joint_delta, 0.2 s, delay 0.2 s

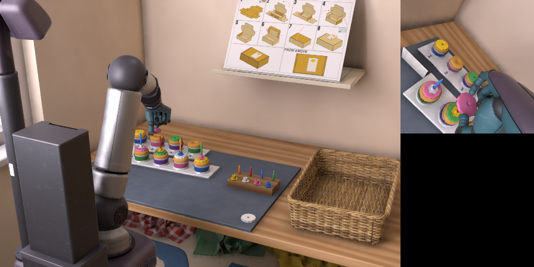R joints 6 20 31 94 -22 34 19, 573 187 135, 0 0 -100, 96 28 0, 22, tips 17 21 106, 17 73 107, 6 45 64, -10 42 57, -22 41 52. Torso joints 522. Camera -892 -821 830, 81 46 -37, 49 -87 -2

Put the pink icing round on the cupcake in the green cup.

R536649493319504535389485t500504499i500497499m500500500r500499500l501499500
